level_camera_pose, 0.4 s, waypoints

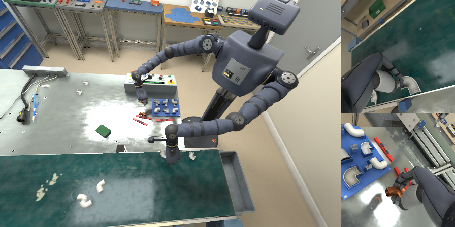R -98 933 720, 0 100 0, 45 0 -89, 17, tips 15 31 124, 24 63 125, 6 63 125, -10 41 60, -21 40 54. L 86 815 242, -3 98 22, -24 -22 95, 0, tips 15 -38 124, 16 -52 125, 6 -44 71, -10 -41 63, -22 -39 57. Base. Camera 1011, 11 83 55, 99 -13 0
R476733430500600500545500411017t500500500i500500500m500500500r500500500l500500500 L522704310497598522476478595000t500500500i500500500m500500500r500500500l500500500 B500500500

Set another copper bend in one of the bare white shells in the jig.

R490732428501600501587499451002t500504499i499498499m500499499 Lt501497499i500502499l500500499
